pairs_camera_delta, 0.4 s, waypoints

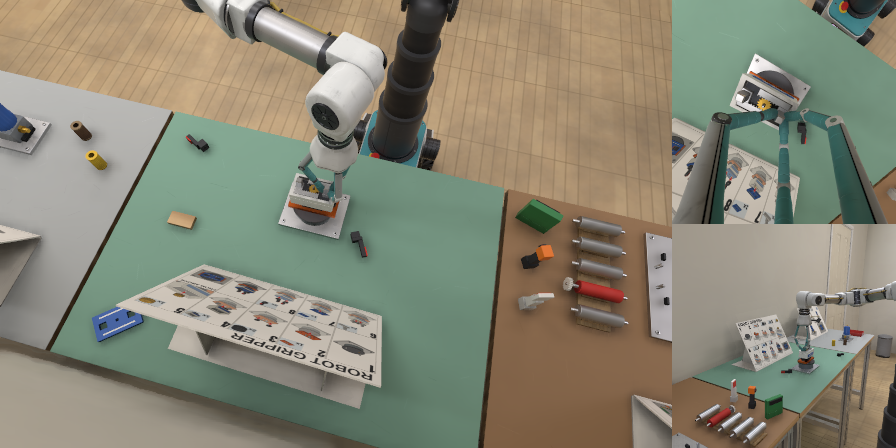R -12 -72 839, -6 37 93, 96 27 -5, 5, tips 0 -17 200, 5 2 198, -4 2 198. Base. Camera 875, 2 -39 -92

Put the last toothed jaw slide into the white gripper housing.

position x=+0 y=+0 z=+0 grip=+6 thumb thumb_x=+0 thumb_y=-4 thumb_z=+0 index index_x=+3 index_y=+2 index_z=+0 middle middle_x=-3 middle_y=+2 middle_z=+0 | base forward=+0 left=+0 turn_left=+0.0
